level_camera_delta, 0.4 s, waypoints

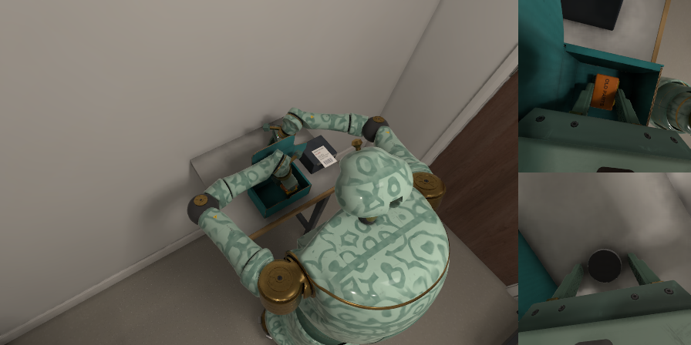R 87 1056 759, -34 94 -7, -20 0 98, 80. L 146 1033 599, 29 94 18, 51 0 -86, 39. Base. Camera 1076, 2 85 53, 100 -3 0

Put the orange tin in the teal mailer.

R500501500500500500500 L500502500500499500495 B500501500
